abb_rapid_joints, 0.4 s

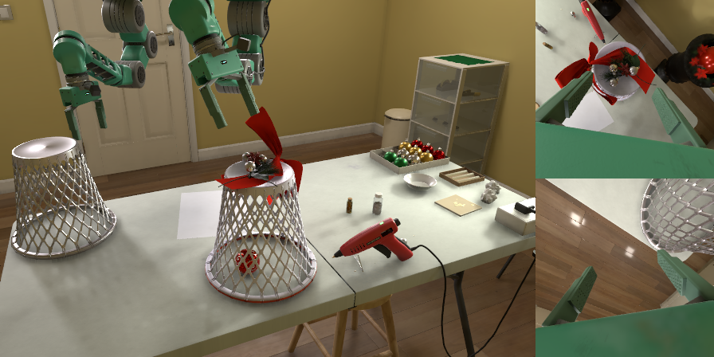R joints -10 -44 90 73 113 161 -145, 375 -153 233, 1 7 -100, 100 -7 1, 104. L joints 7 18 63 48 91 150 -12, 564 410 384, 15 45 -88, 95 -31 0, 101. Torso joints 447. Base. Camera 1401 744 665, -86 -27 -43, -30 95 -1
T_ROB_R: MoveAbsJ [-10.0,-44.1,89.8,72.8,113.3,160.6,-145.1], vmax, fine, tool0;
T_ROB_R: g_MoveTo 104.0;
T_ROB_L: MoveAbsJ [7.1,18.1,62.8,48.4,90.6,149.9,-11.8], vmax, fine, tool0;
T_ROB_L: g_MoveTo 101.4;
Set_torso [447.2];
Set_base [0.0,0.0,0.0];

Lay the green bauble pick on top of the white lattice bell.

T_ROB_R: MoveAbsJ [-10.0,-44.0,89.8,72.8,113.4,160.6,-145.0], vmax, fine, tool0;
T_ROB_L: MoveAbsJ [1.0,13.3,75.1,42.2,79.0,160.5,-17.3], vmax, fine, tool0;
Set_base [0.0,0.1,0.0];
